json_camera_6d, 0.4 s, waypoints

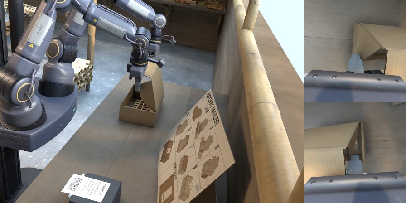R -61 -56 1251, -9 77 63, -23 60 -77, 0. L -11 -160 1470, -16 95 27, -16 24 -96, 0. Base. Camera 691, 13 -88 -45
{"right": {"position": [-0.061, -0.056, 1.251], "rotation": [0.970, 0.213, -0.119, -0.226, 0.598, -0.769], "gripper": 0.000}, "left": {"position": [-0.011, -0.160, 1.470], "rotation": [0.974, 0.197, -0.116, -0.163, 0.243, -0.956], "gripper": 0.000}, "base": [0.000, 0.000, 0.000]}

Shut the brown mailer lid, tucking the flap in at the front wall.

{"right": {"position": [-0.094, -0.035, 1.278], "rotation": [0.969, 0.214, -0.125, -0.231, 0.600, -0.766], "gripper": 0.000}, "left": {"position": [-0.046, -0.130, 1.482], "rotation": [0.973, 0.198, -0.116, -0.163, 0.240, -0.957], "gripper": 0.000}, "base": [0.001, 0.000, 0.000]}
